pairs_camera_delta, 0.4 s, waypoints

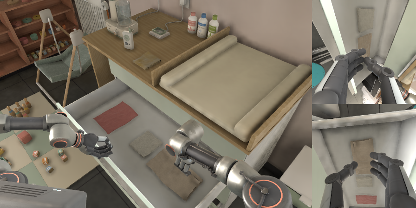R 141 260 996, 8 68 73, -73 53 -42, 30, tips 0 -25 145, 23 23 147, 0 23 147, -23 23 146. L -218 201 1069, 67 32 67, 56 -81 -18, 0, tips 0 8 146, 23 -4 147, 0 -7 148, -23 -7 147. Base. Camera 1639, -4 -71 -71

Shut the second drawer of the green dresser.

R: position x=+0 y=+0 z=+0 rotation rx=+0.3 ry=+0.2 rz=-0.7 grip=+1 thumb thumb_x=+0 thumb_y=+0 thumb_z=+0 index index_x=+0 index_y=+0 index_z=+0 middle middle_x=+0 middle_y=+0 middle_z=+0 ring ring_x=+0 ring_y=+0 ring_z=+0 | L: position x=-79 y=+37 z=-5 rotation rx=+9.6 ry=+8.6 rz=-8.4 thumb thumb_x=+0 thumb_y=-4 thumb_z=-2 index index_x=+0 index_y=+1 index_z=-1 middle middle_x=+0 middle_y=+4 middle_z=-2 ring ring_x=+0 ring_y=+1 ring_z=-1 | base forward=+1 left=+0 turn_left=+0.0
